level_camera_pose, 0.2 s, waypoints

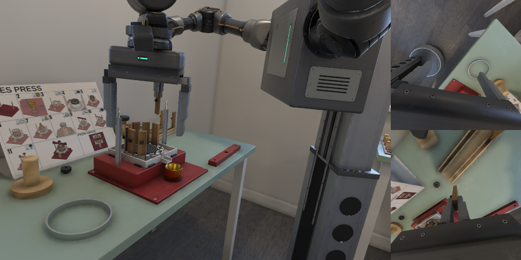R -151 183 1185, -1 100 1, 81 0 59, 11. L -74 117 430, 0 100 0, -99 0 15, 110. Base. Camera 1174, 2 27 96, 100 -9 0
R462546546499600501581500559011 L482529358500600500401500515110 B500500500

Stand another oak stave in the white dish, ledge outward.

R464543530500600501565500576000 L481529357500600500401500515110
